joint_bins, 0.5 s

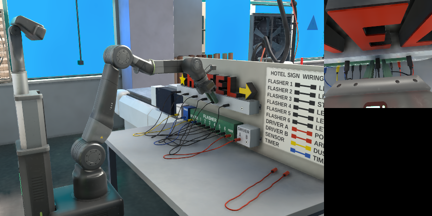R joints -7 29 63 -5 53 9, 715 -2 1080, 57 -1 -82, -1 -100 0, 21. Torso joints 337. Base. Camera -210 -1261 1383, 44 87 -21, 89 -45 -2

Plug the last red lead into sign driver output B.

133 107 141 134 135 117 50 128 128 128 128
